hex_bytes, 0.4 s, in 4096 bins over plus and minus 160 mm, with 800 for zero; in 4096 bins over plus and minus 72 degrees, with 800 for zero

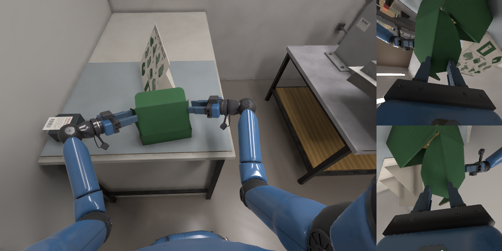R 19 576 528, -94 25 24, -31 -25 -92, 41. L -235 576 475, 77 26 58, -63 25 73, 42. Base. Camera 763, 0 80 60, 100 0 0

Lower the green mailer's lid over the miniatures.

88F6878DE7C38D79E685C87B9738E98418CA621849800800800
